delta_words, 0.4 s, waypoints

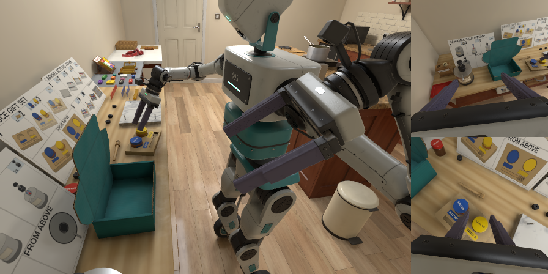R -301 517 901, -42 87 -28, -56 0 83, 61. L 61 216 293, -78 63 0, -4 -5 100, 128. Base. Camera 1450, 2 54 84, 100 -4 0

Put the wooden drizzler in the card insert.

R left 20 up 4 near 27 ccw 17 close 9 B500500500
